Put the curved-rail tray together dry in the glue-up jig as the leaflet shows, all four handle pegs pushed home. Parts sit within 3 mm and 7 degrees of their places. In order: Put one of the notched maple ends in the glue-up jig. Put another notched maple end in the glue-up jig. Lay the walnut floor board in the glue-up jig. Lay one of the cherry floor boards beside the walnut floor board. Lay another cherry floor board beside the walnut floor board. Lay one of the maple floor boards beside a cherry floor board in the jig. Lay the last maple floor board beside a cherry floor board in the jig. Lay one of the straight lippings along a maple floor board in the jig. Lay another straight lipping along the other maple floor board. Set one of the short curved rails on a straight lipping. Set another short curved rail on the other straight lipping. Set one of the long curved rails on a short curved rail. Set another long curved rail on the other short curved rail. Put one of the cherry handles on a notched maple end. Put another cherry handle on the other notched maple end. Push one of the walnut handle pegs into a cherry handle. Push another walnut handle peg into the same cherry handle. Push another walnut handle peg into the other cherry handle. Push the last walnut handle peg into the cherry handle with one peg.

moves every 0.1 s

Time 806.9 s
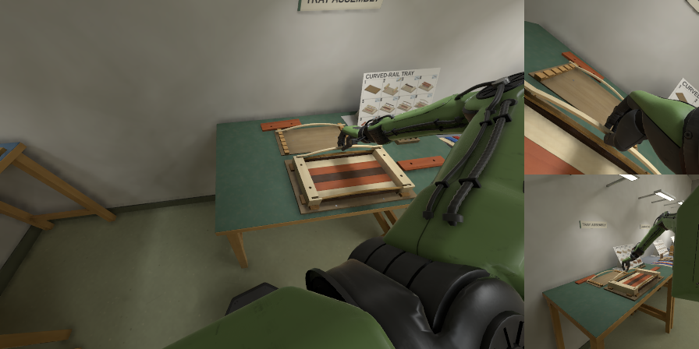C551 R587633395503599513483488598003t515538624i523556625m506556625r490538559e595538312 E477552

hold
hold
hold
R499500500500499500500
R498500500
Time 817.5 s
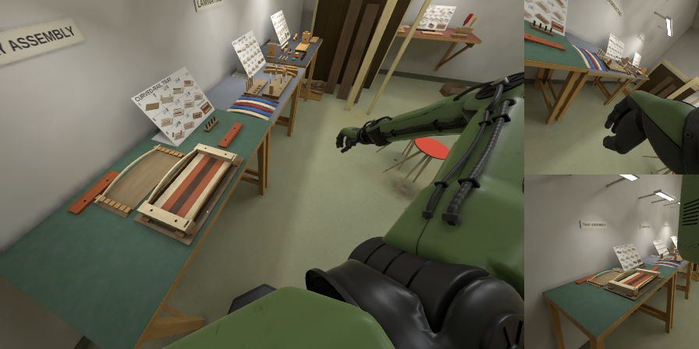C551 R586633394503599513484488598013t515533624i524561625m506561625r490540566e595538312 E477552

B533500502
B546500501
B552500501
B552500501
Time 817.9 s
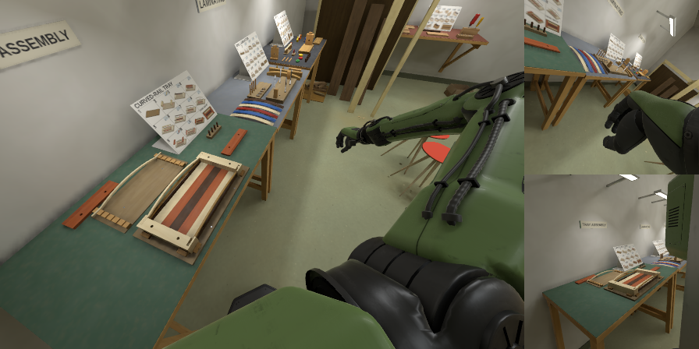C551 R586634394504599513484488598013t515533624i524561625m506561625r490540566e597538308 E477552

R500499499 B546500501
B535500500
B519500500
B505500502
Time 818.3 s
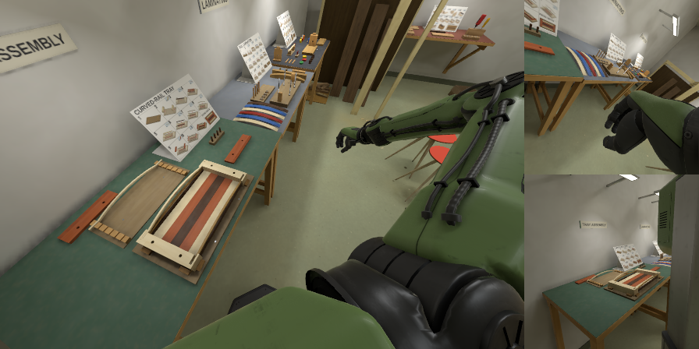C552 R586634393504599512484489598013t515533624i524561625m506561625r490540566e596538311 E477551

B499500506
B499500511
B500500518
B500500526
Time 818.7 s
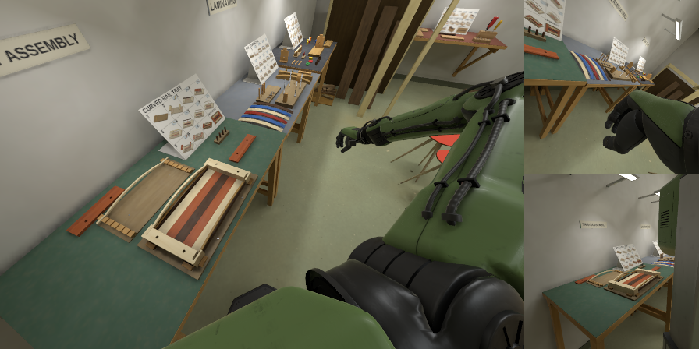C551 R586634394503599513484488598013t514533624i524561625m506561625r490540566e596538311 E477552

R498501502 B500500532
B500500537
R499499498 B500500543
B500500549
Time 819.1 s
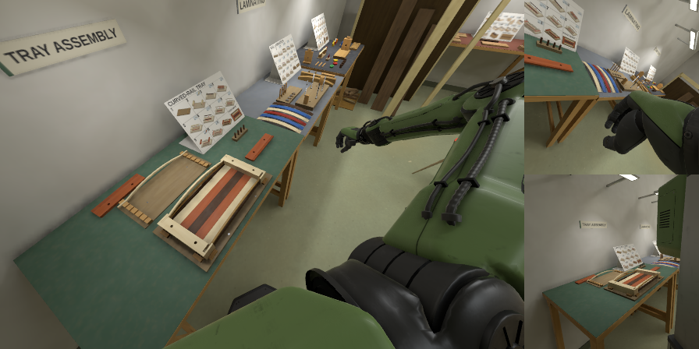C551 R585634394503599513484488598013t514533624i524561625m506561625r490540566e597538311 E477552

R498500501 B500500554
B500500558
B500500563
B500500567
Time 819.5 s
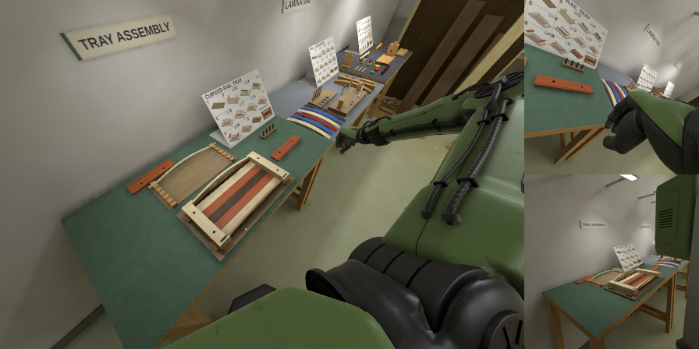C551 R585634394503599513484488598013t514533624i524561625m506561625r490540566e597538310 E477552

B500500571
R499499500 B500500574
B500500577
B500500580
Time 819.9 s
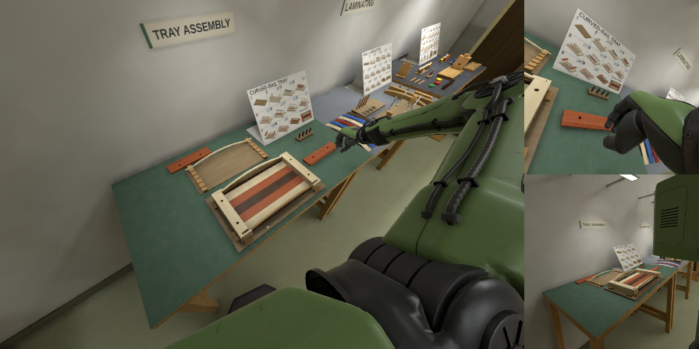C551 R585634394503599513484488598013t514533624i524561625m506561625r490540566e598538309 E477552

B500500582
B500500584
B500500585
B500500586
